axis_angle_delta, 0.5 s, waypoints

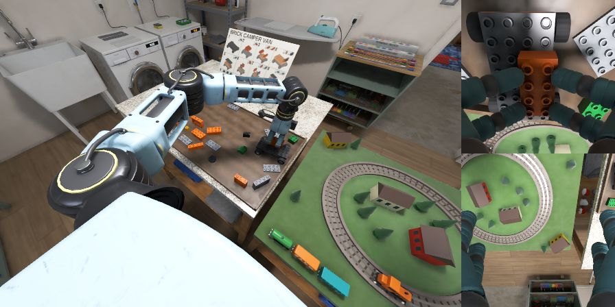R 546 -166 1300, 0 0 -100, 0 100 0, 112, tips 19 -66 131, 19 66 131, -19 66 131, -19 -66 131. L 550 180 935, 0 0 -100, 98 20 0, 20, tips 19 18 108, 19 -19 108, -19 -19 108, -19 18 108. Base. Head 40 53. Camera 112 49 1407, 46 39 -80, 64 -76 0

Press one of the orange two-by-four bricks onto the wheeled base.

right position: -0.1 0.0 0.0; rotation: 0.01 -1.00 0.00 0.1; index: 0.0 0.0 0.0; middle: 0.0 0.0 0.0
left position: 0.0 -0.2 0.1; rotation: -0.41 0.48 0.77 0.8; gripper: 0.5; thumb: 0.0 -0.3 -0.2; index: 0.0 0.6 -0.3; middle: 0.0 0.6 -0.3; ring: 0.0 -0.6 -0.3
base: 0.0 0.0 0.0
